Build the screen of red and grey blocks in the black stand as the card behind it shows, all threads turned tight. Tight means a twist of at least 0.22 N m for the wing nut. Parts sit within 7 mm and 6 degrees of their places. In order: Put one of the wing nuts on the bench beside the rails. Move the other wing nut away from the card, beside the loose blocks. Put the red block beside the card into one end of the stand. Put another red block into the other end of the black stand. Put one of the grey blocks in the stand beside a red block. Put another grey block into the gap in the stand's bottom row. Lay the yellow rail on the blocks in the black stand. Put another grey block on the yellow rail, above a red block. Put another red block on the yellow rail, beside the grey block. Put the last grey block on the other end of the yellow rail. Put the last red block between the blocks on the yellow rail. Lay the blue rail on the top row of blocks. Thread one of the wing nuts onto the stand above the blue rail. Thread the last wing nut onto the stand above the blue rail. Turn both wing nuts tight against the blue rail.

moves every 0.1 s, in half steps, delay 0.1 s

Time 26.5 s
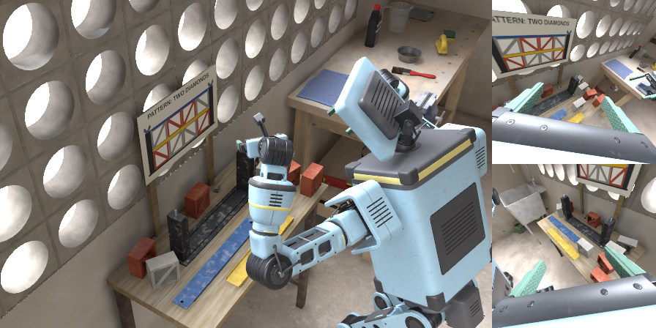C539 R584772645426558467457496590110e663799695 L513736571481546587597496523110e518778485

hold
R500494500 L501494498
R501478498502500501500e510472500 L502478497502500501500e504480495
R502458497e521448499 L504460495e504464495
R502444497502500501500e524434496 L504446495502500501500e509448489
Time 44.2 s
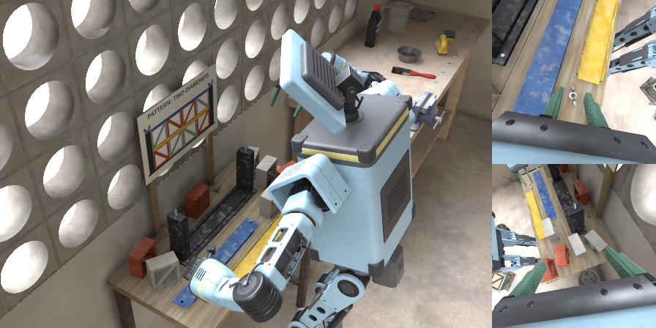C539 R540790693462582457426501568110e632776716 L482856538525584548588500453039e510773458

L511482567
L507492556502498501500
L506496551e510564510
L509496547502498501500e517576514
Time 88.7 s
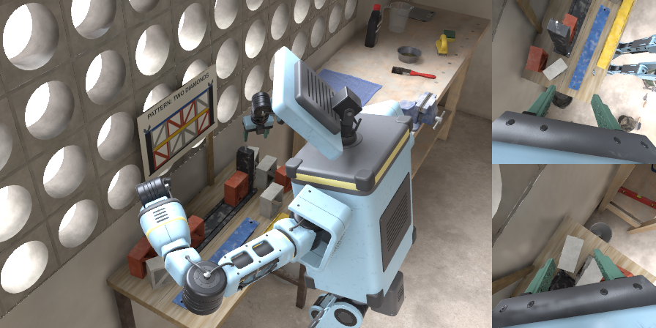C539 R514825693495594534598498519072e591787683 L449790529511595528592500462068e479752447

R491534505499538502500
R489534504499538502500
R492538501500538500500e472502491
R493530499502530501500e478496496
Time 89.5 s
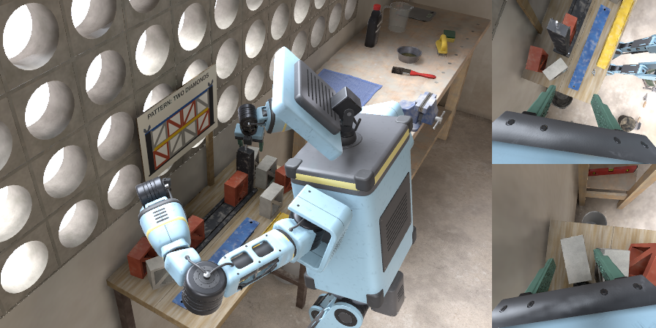C539 R511836694509594534597499476072e583789680 L449790529511595528592500462068e479752447

hold
hold
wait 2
R502516504
R504534511
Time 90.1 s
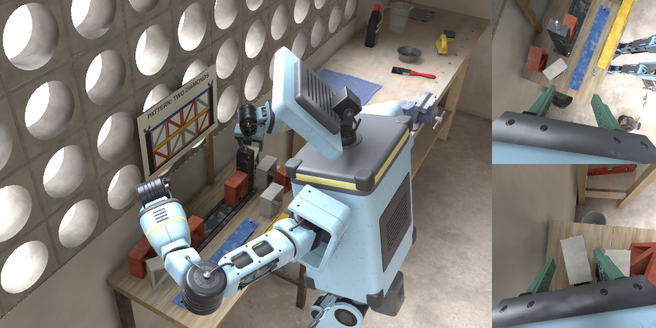C539 R511838694509594534597499475072e583789680 L449789529511595528592500462068e479752447

R505542514
R503540515499500502500
R503532512
R504526508
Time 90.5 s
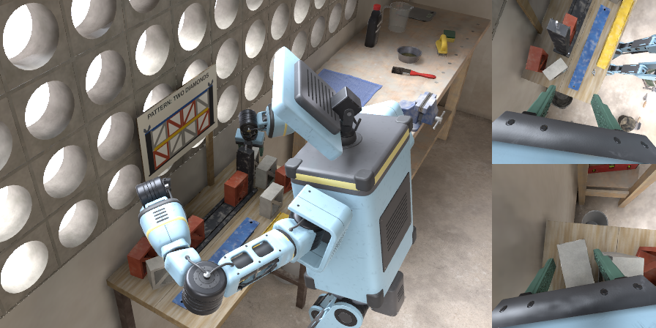C539 R512845697509594533597499475072e584791679 L448790529511595528592500462068e479752447

R502520507
R501518506
hold
R500504500
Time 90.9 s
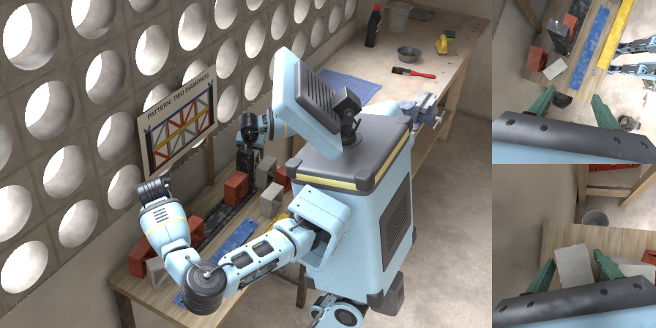C539 R512850698509594533597499475072e584793678 L449790529511595528592500462068e479752447

R500500500500500500460
R500500500500500500460
R500500500500500500460
R500500500500500500460
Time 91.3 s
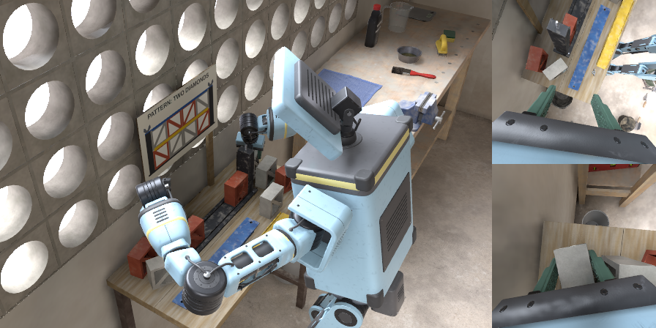C539 R512850698509594533597499475050e584793678 L449790529511595528592500462068e479752447

R500500500500500500490
R500500500500500500490
R500500500500500500490
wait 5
R502470501
R502440504501498498500
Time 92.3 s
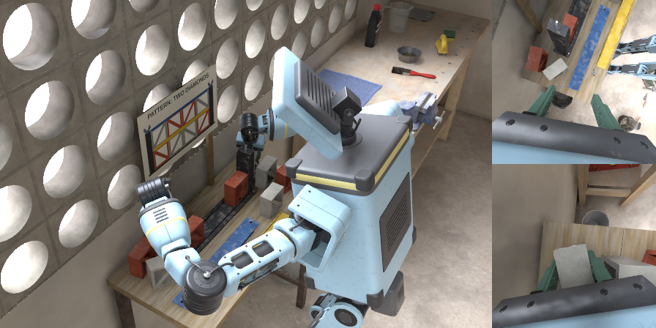C539 R512850698509594533597499475050e584793678 L449790529511595528592500462068e479752447

R500406513503496500500
R505390516504492501500
R506382518506488502500
R505384514504486501500e510442523
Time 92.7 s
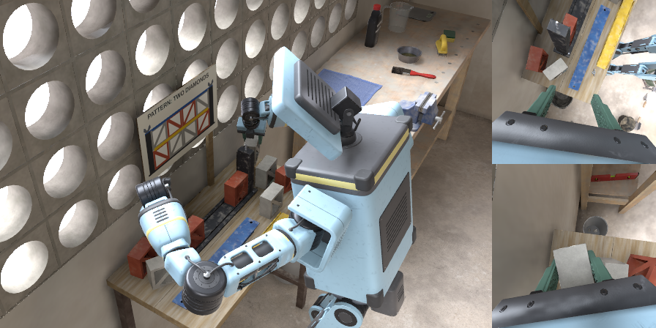C539 R513830701507593536598500480050e585786682 L448789529511595528592500462068e479752447

R496386505504480501500e504434521
R488388493506472502500e504430518
R483400479506466502500e502436514
R479414468504464501500e497452508
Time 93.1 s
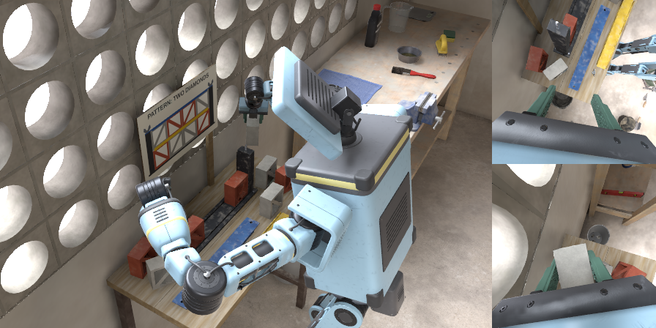C539 R511803701498591541600501501050e587769687 L448790529511595528592500462068e479752447

R477430464503462500500e495462504
R474438462502462501500e496458502
R472452458502462501500e494464501
R470462454502462501500
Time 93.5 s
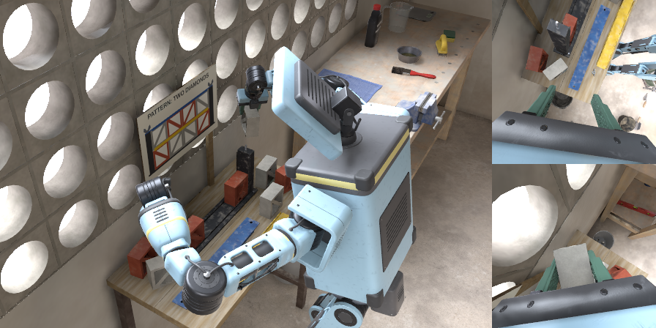C539 R506790693486590540596502529050e586761687 L448789529511595528592500462068e479752447

R470470451502460501500
R470468451500460503500
R471476449499462502500
R472484448500462500500
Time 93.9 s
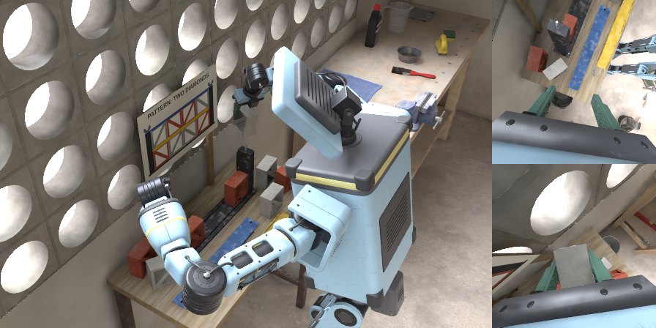C539 R500785683475590536585502553050e584759687 L448790529511595528592500462068e479752447

R471488447500462500500
R472490445500462500500
R472492445500462500500
R470496444500462500500
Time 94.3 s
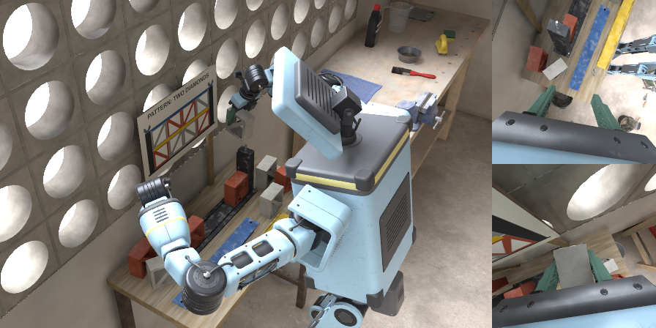C539 R493783672466590527566502575050e580759686 L448790529511595527592500462068e479752447

R471502442499462502500
R473506443500462500500
R473508443498460499500
R473510443498460499500
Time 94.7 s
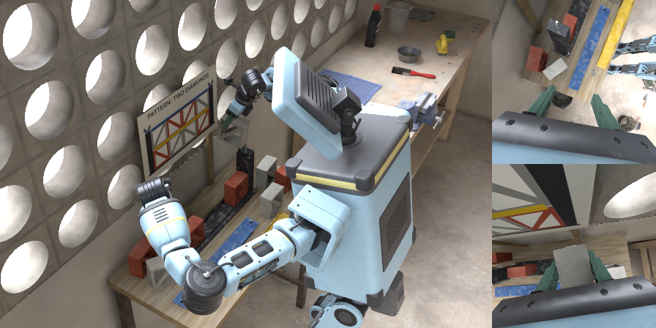C539 R487785660460590516542502591050e575760684 L448790529511595527592500462068e479752447

R474514442500462500500
R476518440501462498500
R476520443500462497500
R476522443498462499500
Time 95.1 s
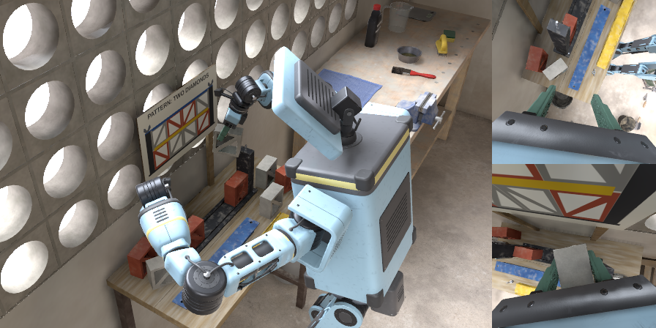C539 R481789647458591504513502599050e570762681 L448790529511595527592500462068e479752447

R477526442500462500500
R479528443501462498500
R477532444501462498500
R479538443500462497500
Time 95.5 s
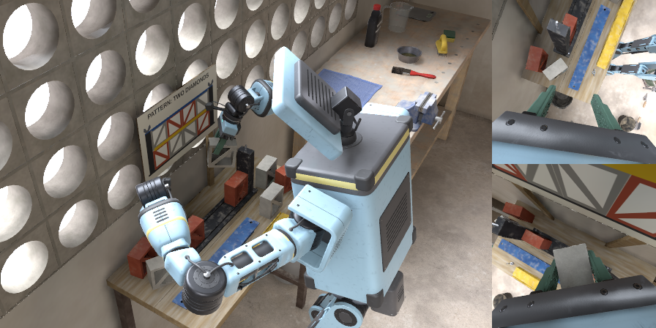C539 R475796633460591490481502598050e562767675 L448789529511595527592500462068e479752447

R480542444500462497500
R481540447501462498500
R483548446502462497500
R485556448502462497500
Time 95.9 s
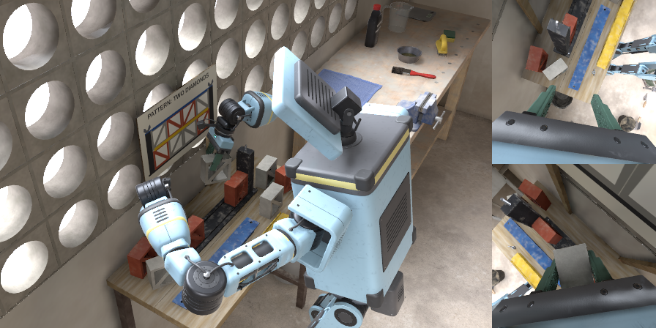C539 R471807621466592480453502588050e555772669 L448790529511595527592500462068e479752447

R485560448504462498500
R487564449504462498500
R490574451504462498500
R493586457505462496500
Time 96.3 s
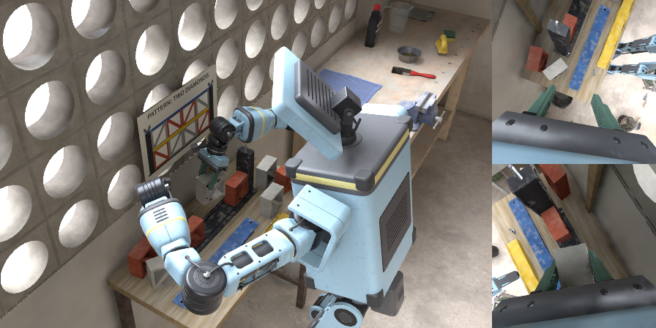C539 R468822610474593473430501571050e550778661 L448790529511595527592500462068e479752447

R495588461505464496500
R496584466504470498500
R499570479503482500500
R501548493
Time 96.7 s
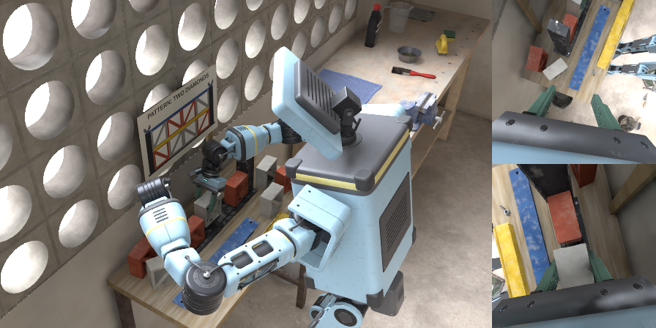C539 R467841603482594471416501555050e546786653 L448790529511595527592500462068e479752447

R500524500
R502510501501500498500
hold
R500496500
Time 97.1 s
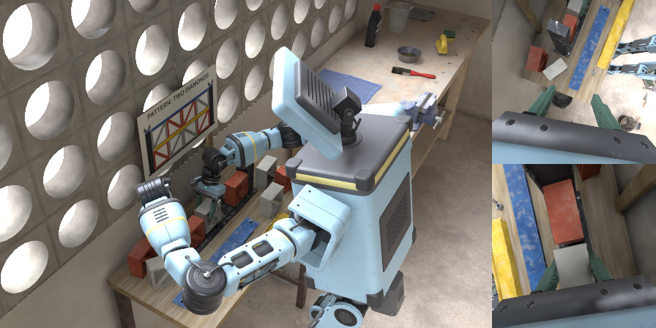C539 R467845603482594471416501554050e546787652 L448790529511595528592500462068e479752447

hold
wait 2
R500504503
R500510503
R498512499
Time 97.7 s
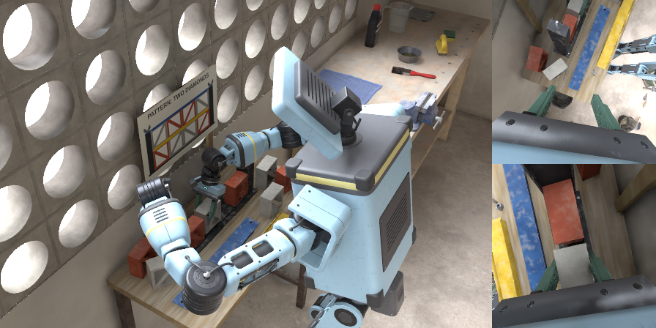C539 R467845603482594471416501554050e546787652 L448790529511595528592500462068e479752447

R496508495503500500500
R496506492
R495502491
R498500493
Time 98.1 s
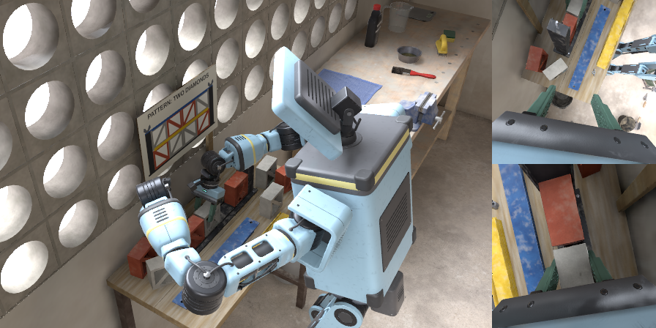C539 R466848602482594472416500554050e545788650 L448790529511595528592500462068e479752447

R500498497
hold
hold
hold
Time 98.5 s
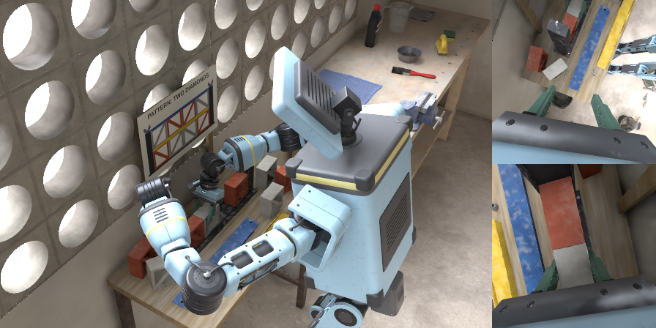C539 R465848601482594472416500554050e545788649 L448790529511595528592500462068e479752447

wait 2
R500500500500500500518
hold
R500502500
hold
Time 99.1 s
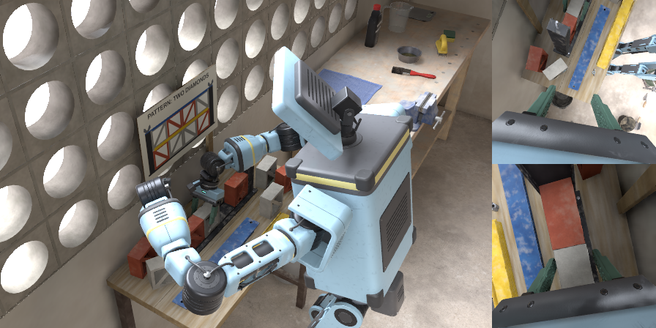C539 R465848601482594472416500554068e545788649 L449790529511595528592500462068e479752447

hold
hold
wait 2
R505476506 L517510524
R511450516 L537520547503502500500
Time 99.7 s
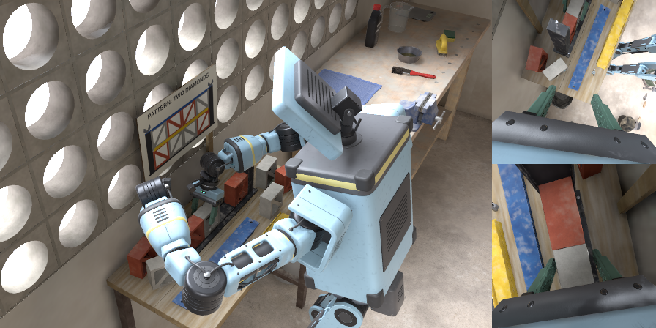C539 R466846602483594472416500554068e545788650 L450790531511595528592500462068e478752448

R514434524 L553528569504504498500
R523430528497502500500 L563532579505504496500
R536428538495504504500 L566534584507504498500
R550432549492506504500 L566534584507504498500e468502551
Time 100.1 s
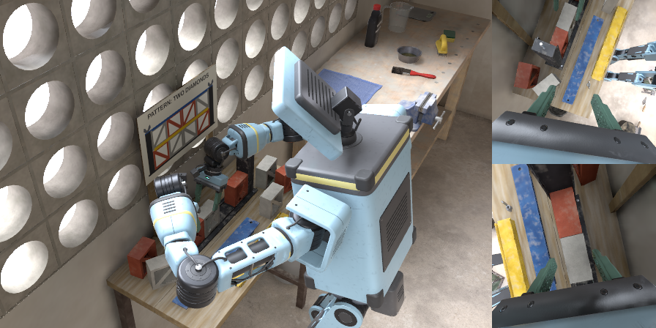C539 R471831608481594471417500555068e550782660 L462797547514594531591500459068e473753455

R560438557492506504500 L566534584507504498500e467500555
R566444559492504504500 L568530586506504499500
R567450560492504504500 L566532584504504498500
R569452561494506505500 L566532584505504496503
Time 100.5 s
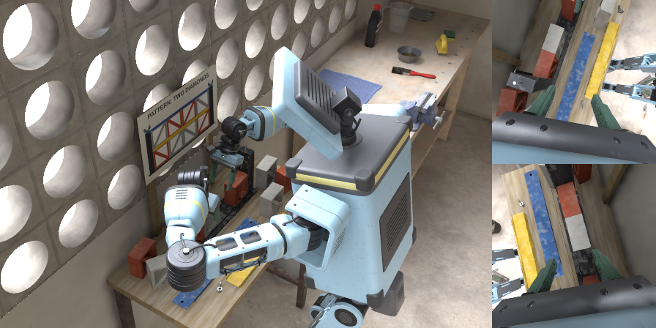C539 R483820619477591467419501558068e561780672 L475803563516593533590500457068e467753465

R572456561494506505500 L566534584505502496500
R572456561492504504500e590478547 L566532584507502498500e477512588
R572458561493504502500 L566532584507504498500e481512592
R572458561495504504500 L564532583507504498500
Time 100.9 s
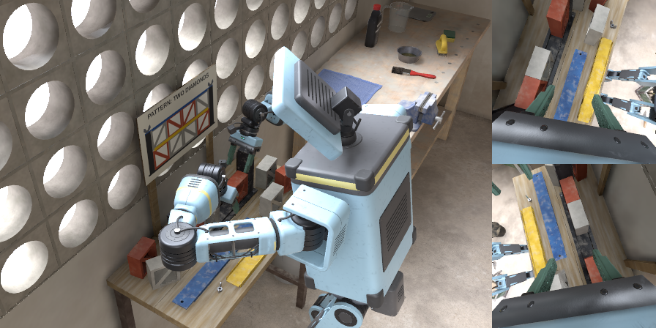C539 R498810632472589463421501562068e580776683 L490811582519591537589500455071e460757484

R573462562495504504500 L564536583505504496500
R573460562494504505500 L564534583504504498500
R573458562494504505500 L566536584507504498500
R572458561495504504500 L564536583507504498500e515528595
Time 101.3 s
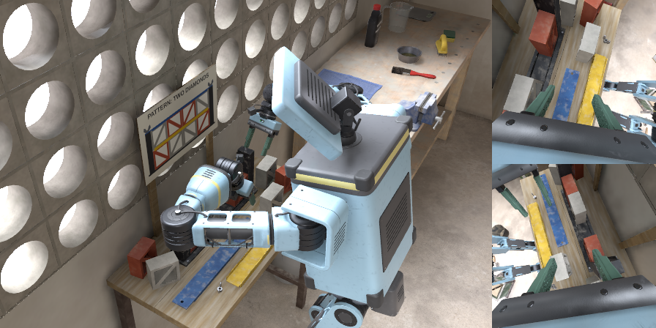C539 R514801646467586460424500565068e601772689 L504818600522589539588500452071e459762506

R569458561495504504500 L563538582507504498500e521528593
R566460559495504504500 L561542581507504498500e528534588
R554468547495504504500 L561546581508504496500e534540583
R538476532496504502500 L558546575506504495500
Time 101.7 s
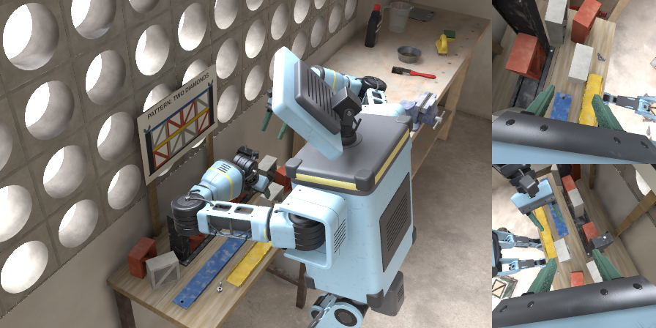C539 R529792658463583458426501567068e622765690 L518827618525587542586500449071e464769526

R519486518 L544540560505504496500
R507494508 L529530541506504499500
L513516523
L505508509501500498500
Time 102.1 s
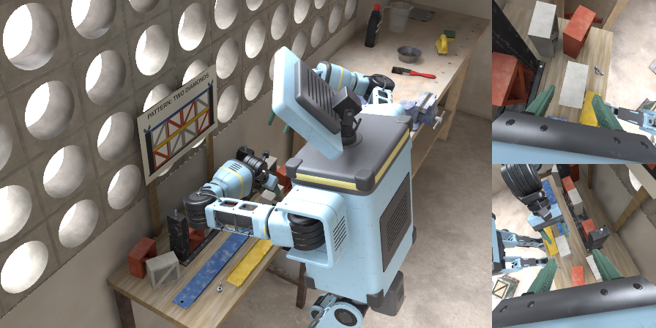C539 R533790662462582458427501568068e629763689 L527835630529585545585500447071e471777540

hold
hold
hold
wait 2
L504514508
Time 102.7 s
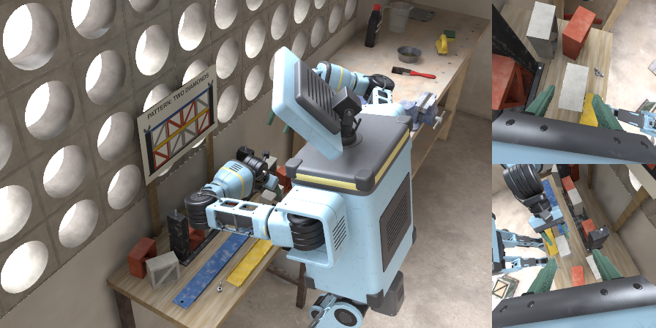C539 R533790662462582458427501568068e629763689 L527835630529584545585499447071e472777540

L509530517
L514538521
L512538520
L511532516
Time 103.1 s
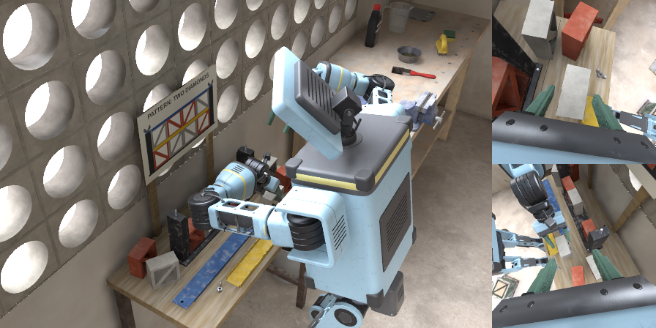C539 R533790662462582458427501568068e629763689 L529841634529585545585499447071e475782544

L509524512
L505518509502500501500
L505516509
hold
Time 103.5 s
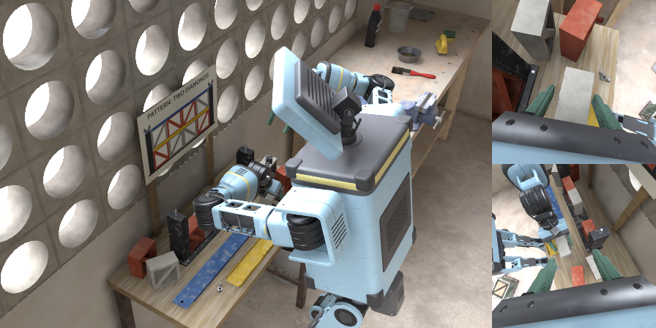C539 R533790662462582458427501568068e629763689 L531847636529584545585500447071e478785546

hold
L498500499500500500460
L500500500500500500460
L500500500500500500460
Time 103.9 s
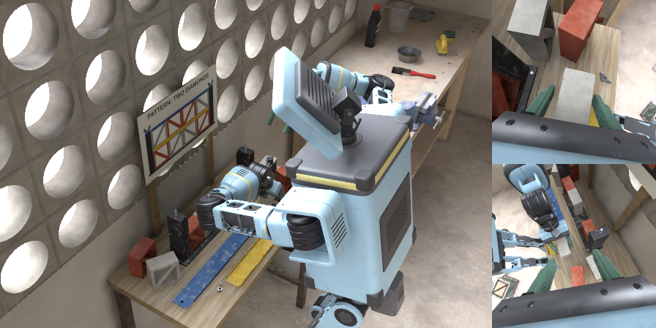C539 R533790662462582458427501568068e629763689 L531847637529584545585500447061e478785546

L500500500500500500460
L500500500500500500490
L500500500500500500490
L500500500500500500490
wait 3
L498476499
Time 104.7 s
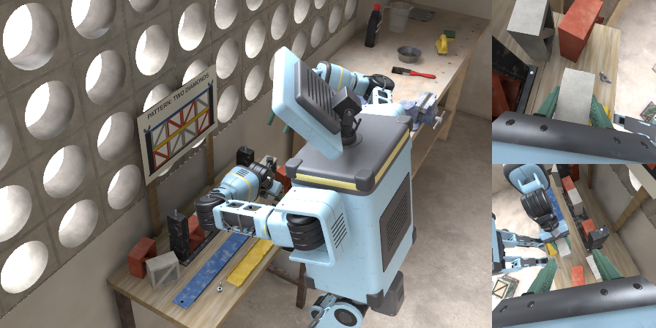C539 R533790662462582458427501568068e629763689 L531847637529584545585500447050e478785546

L492452494
L471430485503500500500
L449426471506498499500e457454454
L434424471506498499500e455452447
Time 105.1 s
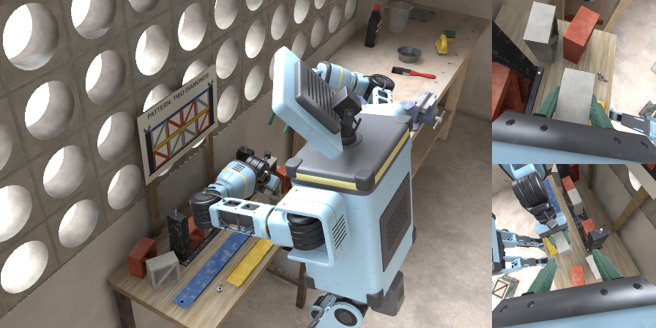C539 R533790662462582458427501568068e629763689 L525835633528584547585501447050e472778541

L429426477e463456450
L424430484503500500500e472460455
L419432490e476462459
L412442495500500500500e482468468
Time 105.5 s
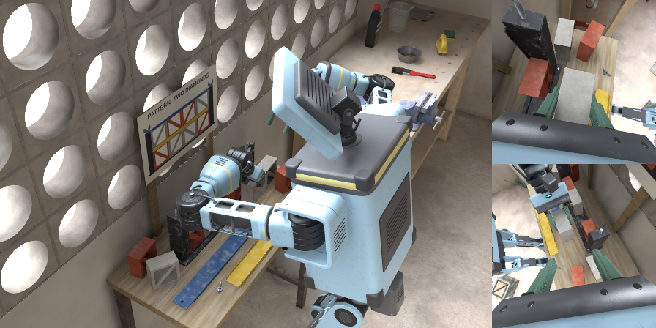C539 R533790662462582458427501568068e629763689 L509820629528583549585502447050e465769531

L408456497497500500500e487478477
L404472506497500500500e494488488
L409492510497502500500e500498500
L435512508497502500500
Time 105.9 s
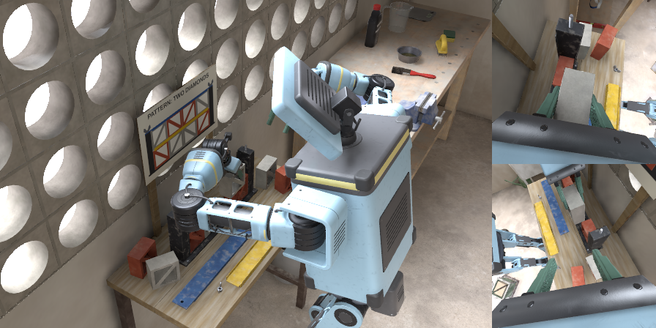C539 R533790662462582458427501568068e629763689 L489815630529584546584500447050e464766528

L465520506497500500500
L488516503
L494506501
hold
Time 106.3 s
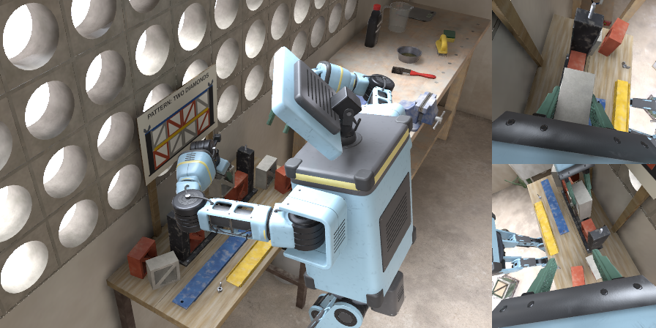C539 R533790662462582458427501568068e629763689 L484818631529585545584500446050e464768529

hold
L501498498
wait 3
L500504500
L500512500
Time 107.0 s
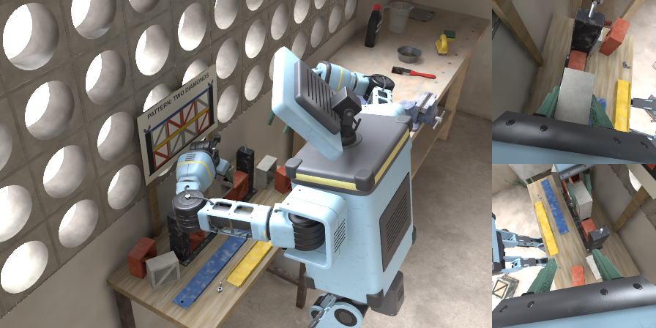C539 R533790662462582458427501568068e629763689 L484819631529585545585500447050e464769529

L501518498
L501518498
L500528500
L500536500
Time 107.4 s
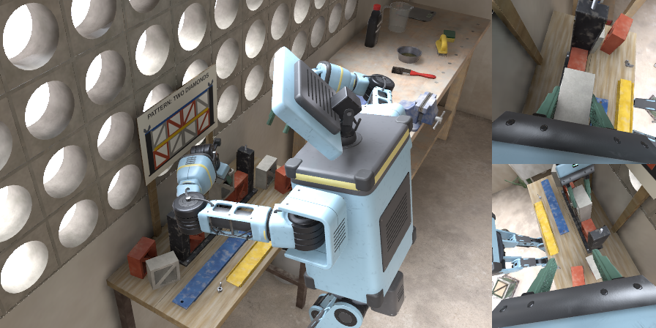C539 R533790662462582458427501568068e629763689 L484824631529584545585500447050e465771529

L500542497
L500542497
L500544500
L500544500
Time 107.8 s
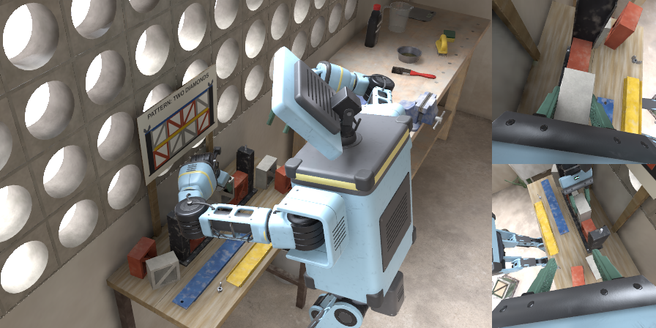C539 R533790662462582458427501568068e629763689 L484834631529584545585500447050e466777530

L500538500
L501530498
L500516500
L501508498
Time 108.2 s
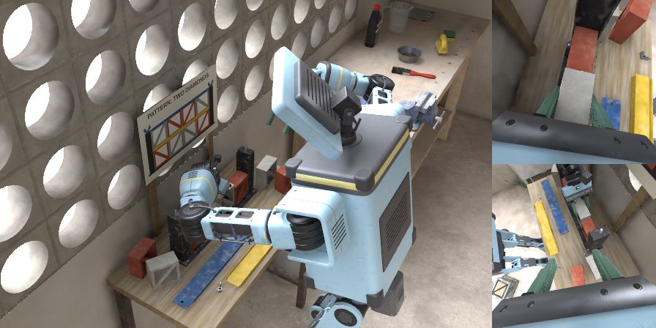C539 R533790662462582458427501568068e629763689 L484841631529584545585500447050e468781530

hold
hold
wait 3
L498502499
L498510499
